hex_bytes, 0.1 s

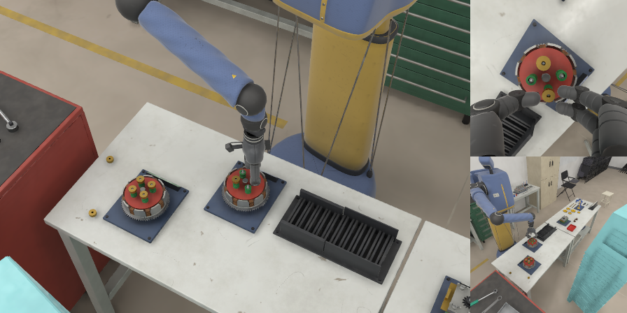R 12 1627 1206, -1 100 0, -6 0 100, 26, tips 0 -25 158, 15 24 160, -15 23 160. Base. Camera 1749, -2 79 62, 100 3 0

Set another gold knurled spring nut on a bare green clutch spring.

8DF8597D1804806829D48800800800800800800800800800800800800
